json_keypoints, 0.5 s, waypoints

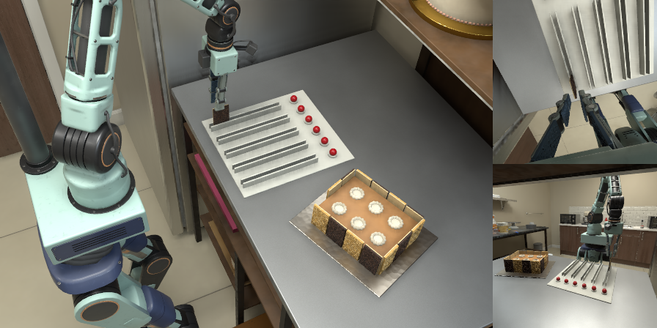R 392 198 114, -8 0 -100, -1 -100 0, 22. Base. Camera 6 -821 1140, 27 58 -77, 91 -42 1
{"arm": {"points": [400.7, 197.2, 233.2, 391.8, 218.5, 113.6, 391.5, 176.6, 113.5]}, "base": [0.0, 0.0, 0.000]}

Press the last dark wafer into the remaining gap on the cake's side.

{"arm": {"points": [410.4, 197.2, 233.6, 401.3, 218.5, 114.0, 401.0, 176.6, 113.9]}, "base": [0.7, -0.7, 0.001]}
